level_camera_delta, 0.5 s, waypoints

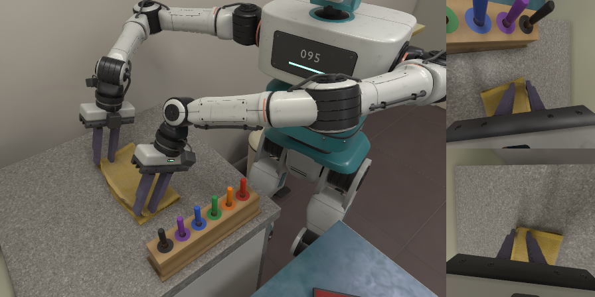R -339 618 634, -26 94 -21, 73 33 59, 29. L -189 612 458, -39 87 -31, -68 -50 -54, 30. Base. Camera 1517, 0 68 74, 100 0 0

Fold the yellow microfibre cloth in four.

R508460505508469501531 L557421485500487500504 B500500500
